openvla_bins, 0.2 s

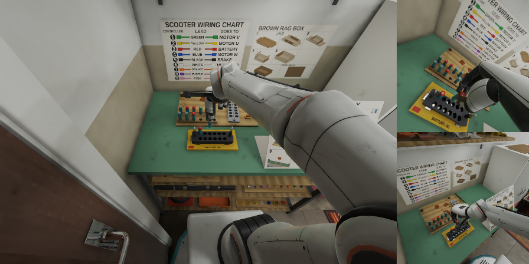R 56 -68 703, 0 66 75, 0 -75 66, 8, tips 22 52 176, 33 80 177, 9 82 178, -14 61 80, -31 59 72. Base. Camera 635, 0 -66 -75

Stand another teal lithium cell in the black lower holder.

128 128 129 129 129 127 0 128 128 128 128 128 128 128 128 128 128 128 128 128 128 128 128 128 128
